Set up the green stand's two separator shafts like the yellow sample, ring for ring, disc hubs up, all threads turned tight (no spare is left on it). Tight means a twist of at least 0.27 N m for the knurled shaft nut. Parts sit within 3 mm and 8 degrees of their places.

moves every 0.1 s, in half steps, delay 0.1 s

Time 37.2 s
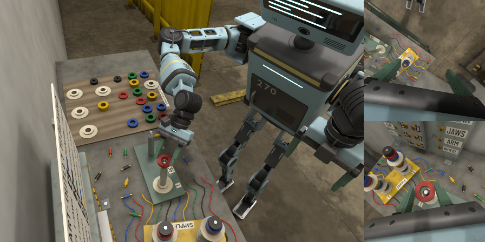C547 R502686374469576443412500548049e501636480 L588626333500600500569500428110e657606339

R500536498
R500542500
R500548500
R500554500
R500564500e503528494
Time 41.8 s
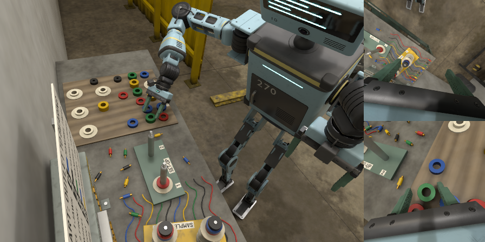C547 R484721460464577447417500556063e515645557 L588626332500600500569500428110e657606339

R500534500
R500520500
R500508500
hold
hold
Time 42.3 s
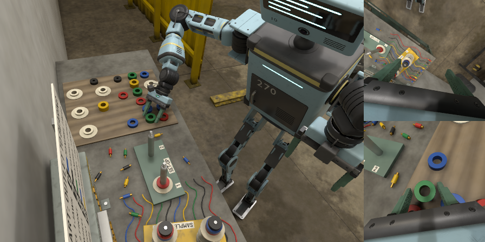C547 R484728460464577447417500556063e513647554 L588626333500600500569500428110e657606339

R500500500
hold
R500500500500500500460
R500500500500500500460
R500500500500500500460
R500500500500500500490
R505494493500500500490
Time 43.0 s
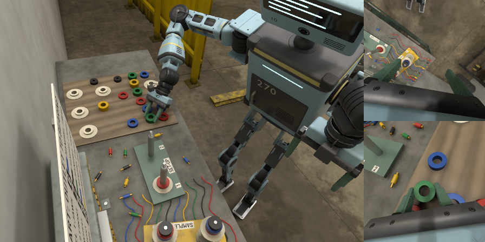C547 R484728460464577447417500556049e513647554 L588626333500600500569500428110e657606339

R510484481500500500490
R520466462
R531448443e479492469
R538436430500498502500e472490459
R539434426e469490450
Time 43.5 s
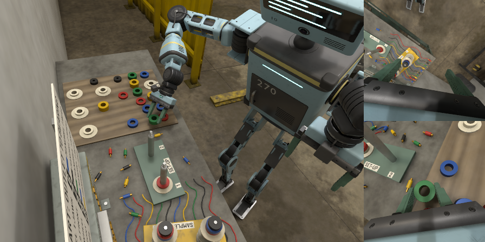C547 R489719450464577447417500556049e511646551 L588626333500600500569500428110e657606339

R539436424500496500500
R535434419
R535438419498496500500
R534440417498496500500
R530442415500496500500e476476411
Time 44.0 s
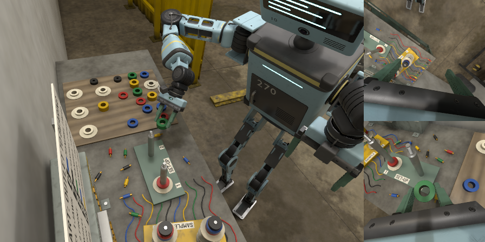C547 R499701428466576445415500553049e502644534 L588626333500600500569500428110e657606339

R526446410500496500500e481470403
R521450408e487472402
R515458405500496500500e493478403
R509462400e499482403
R501470400498496500500e504486408
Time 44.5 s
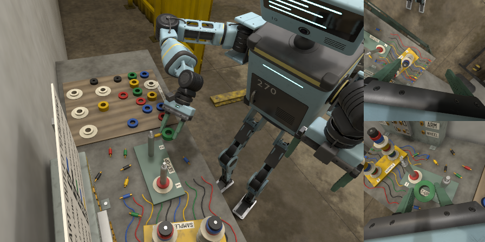C547 R504688403467577445413499550049e497637508 L588626332500600500569500428110e657606339

R495482399e510490409
R491492398498498500500
R490498412
R491504439
R494504465
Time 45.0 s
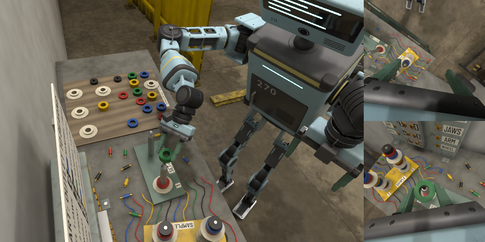C547 R503685377469577444413500548049e500635483 L588626332500600500569500428110e657606339

hold
R498502500500498500500
hold
hold
R498514502
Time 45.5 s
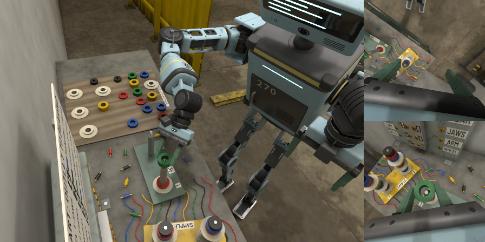C547 R502685374469576443412500548049e502636479 L588626333500600500569500428110e657606339

R498530502500502500500
R498540502
R498542500
R500548500e503518494
R500554500
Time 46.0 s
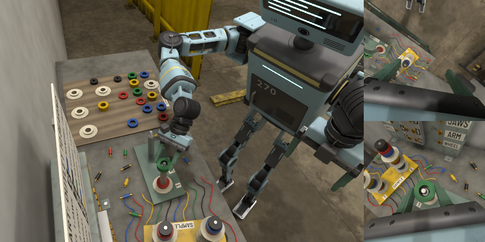C547 R501695374469576443412500548049e501640479 L588626333500600500569500428110e657606339

R498568500
R498576500
R498576500500500500500
R498572500e507536491
R498556500
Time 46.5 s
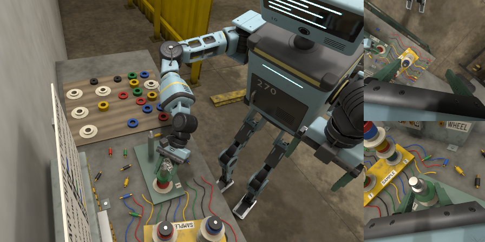C547 R502714374469577444412500548049e503650477 L588626333500600500569500428110e657606339

R498536500
R498518502
hold
hold
R498504500502500498514
hold
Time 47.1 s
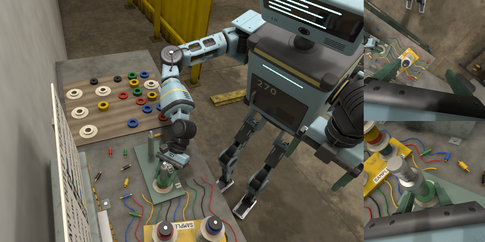C547 R502721374469576443412500548048e504655476 L588626333500600500569500428110e657606339

R500502500500500500500
hold
R502496502
R505484509
R506466519
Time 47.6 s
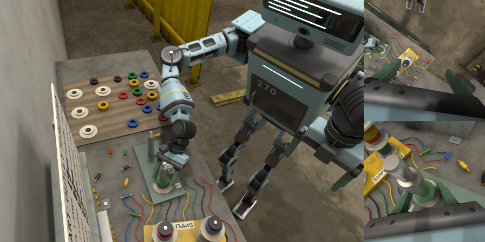C547 R501721374469577444412500548062e504655476 L588626333500600500569500428110e657606339

R509442531500502500500
R507422541500504500500e481454540
R499412546500506500500e483446544
R486414549500508498500e487448547
R467422547500508498500
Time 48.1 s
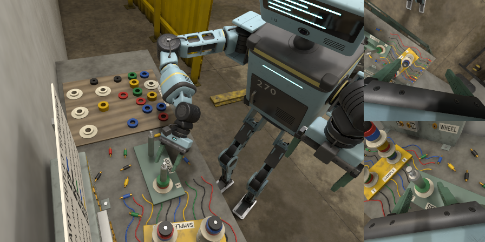C547 R503704383467576445414500551062e500645485 L588626333500600500569500428110e657606339

R449436545500508500500
R428456546502510500500
R416472547502512500500
R408490548500512500500e497492548
R406504548500512500500e499496546
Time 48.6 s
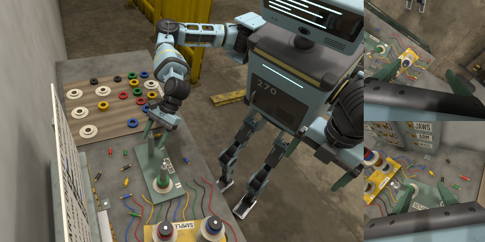C547 R487689396462577448419500559062e497638500 L588626332500600500569500428110e657606339

R406514548500512500500e500506538
R408522546500512500494e500510532
R410532548500514500500e499514524
R410530546500514500500
R414534547500512500500
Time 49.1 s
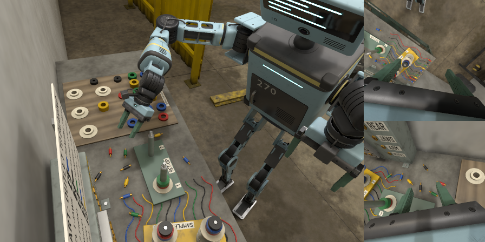C547 R462693409457577453427500568056e497639510 L588626332500600500569500428110e657606339

R414536547500512500500
R416540549500512500500
R416542547500512502500
R418542547500512502500e501514494
R420544547500510500500e501514488
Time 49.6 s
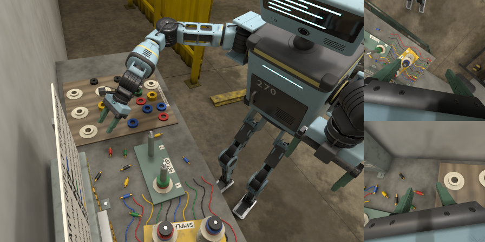C547 R438703423452577458435500576056e498645513 L588626333500600500569500428110e657606339

R420542547500508500500
R426544546500508500500
R444532534
R463520522
R485510510500502500500
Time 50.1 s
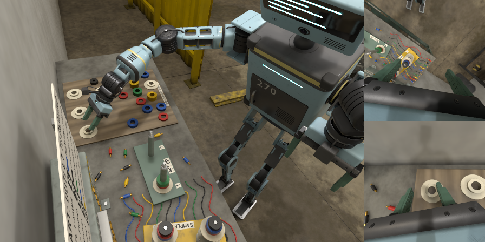C547 R418715435449577462440501580056e498650508 L588626332500600500569500428110e657606339

R496502504
R500500500
hold
R500504500
R498520502500500502500
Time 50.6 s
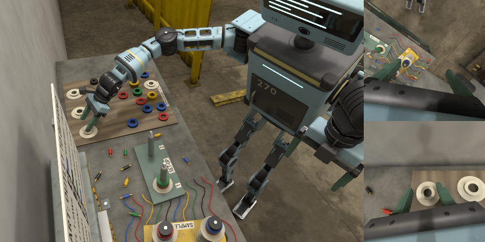C547 R416716436449577462441501581056e498651507 L588626333500600500569500428110e657606339

R498536502
R498544502
R500542500
R500534500
R500522500
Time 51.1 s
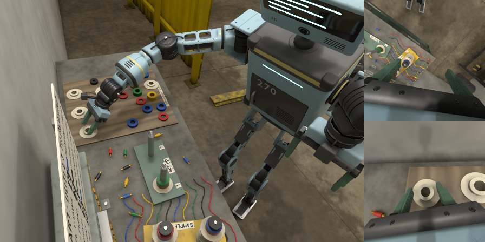C547 R415725437448577462441500581056e499656504 L588626332500600500569500428110e657606339

hold
hold
hold
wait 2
R498500502
hold
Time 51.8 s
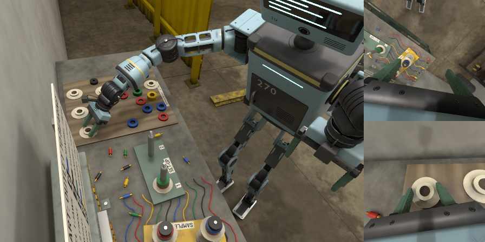C547 R415727437448577462441500581056e499658503 L588626333500600500569500428110e657606339

hold
hold
R500500500500498502460
R500500500500498502460
R500502502500500500460
R500500500500500500490
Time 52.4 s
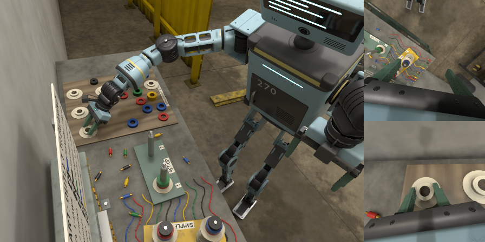C547 R415728437448576462441500580042e499658503 L588626333500600500569500428110e657606339

R507494495502500500490
R517484488502500500490
R533466474
R553448458498496500500
R566438449500494500500e494458519
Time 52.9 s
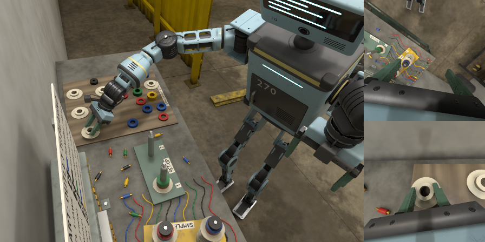C547 R421722433448576462440499580042e499655506 L588626333500600500569500428110e657606339

R570436448500492498500e494458513
R571436446500488498500
R573438446500486500500
R575440444500486500500
R575442444500486500500
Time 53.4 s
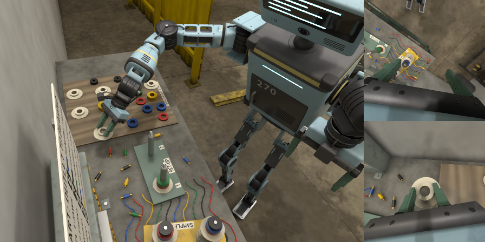C547 R440705418452576457433499574042e497645509 L588626333500600500569500428110e657606339

R577444442500486500500e500472484
R579448443500484498500e500472480
R581452441500484498500e501476476
R583460441500484500500e500482466
R585462439500484500500e502482464
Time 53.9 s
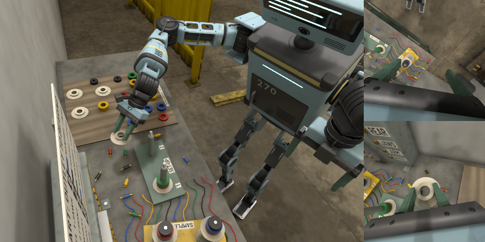C547 R462691402459577451423499564042e497638505 L588626332500600500569500428110e657606339

R585466439500486500500e503486456
R588474437500486500500e505486452
R591486440500486500500e508490449
R589490440500488500500e510492445
R589502440500490498500e513498437
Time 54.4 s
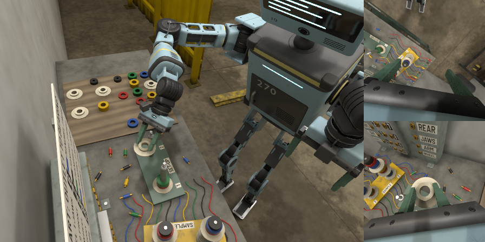C547 R486683385465576445415499553042e498634492 L588626333500600500569500428110e657606339

R577506446500492500500e514500445
R555504462498494500500
R531504479
hold
R500498498
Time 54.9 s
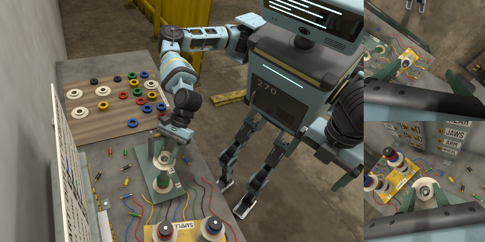C547 R501685374469576443412500548042e502634480 L588626332500600500569500428110e657606339

hold
hold
hold
R502518500
R502536500
R500544500
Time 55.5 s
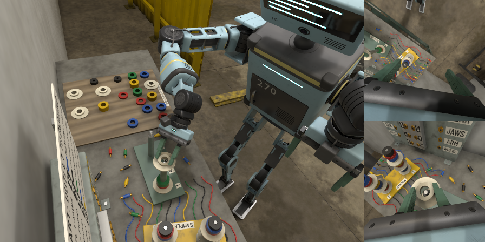C547 R502687374469576443412500548042e502635479 L588626333500600500569500428110e657606339

R500544500
R500554500
R500566500e503528492
R500576500
R500576500
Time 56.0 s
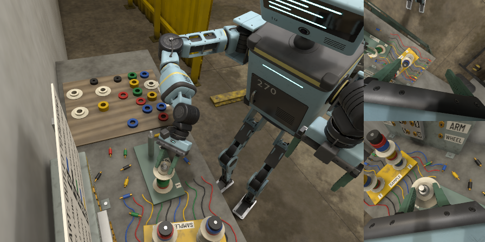C547 R502702374469576443412500548042e502643478 L588626333500600500569500428110e657606339

R500564500
R500544500
R500522500
hold
R500500500502500500500
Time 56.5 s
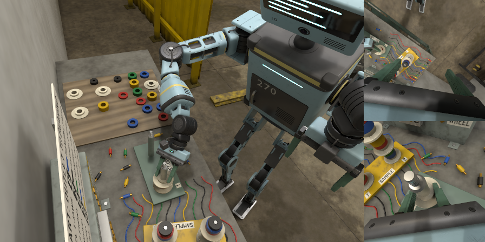C547 R502715374469576443412500548042e503651477 L588626333500600500569500428110e657606339

hold
hold
R500500500500500500521
hold
hold
